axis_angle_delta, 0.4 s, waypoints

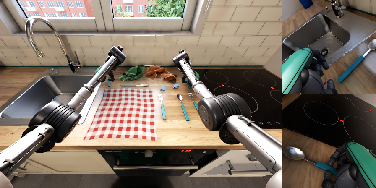R 678 -308 156, 23 0 -97, -14 -99 -3, 3, tips 17 33 107, 18 59 108, 6 45 64, -10 42 57, -22 41 52. L 645 210 201, 17 1 -98, -13 -99 -4, 14, tips 17 -26 106, 18 -67 107, 6 -43 74, -9 -41 66, -22 -39 60. Base. Head 0 39. Camera 120 0 590, 73 0 -69, 0 -100 0

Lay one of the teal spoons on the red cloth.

right position: -0.1 0.0 1.7; gripper: 0.0; thumb: 0.0 0.1 -0.1; index: 0.0 -0.3 -0.1; middle: 0.0 -0.1 0.3; ring: 0.0 0.0 0.1; little: 0.1 -0.1 0.2
left position: 0.0 0.0 0.0; gripper: 1.4; thumb: 0.0 0.0 0.0; index: 0.0 0.0 0.0; middle: 0.0 0.0 0.0; ring: 0.0 0.0 0.0; little: 0.0 0.0 0.0
base: 0.0 0.0 0.0
head: 0.1 0.1
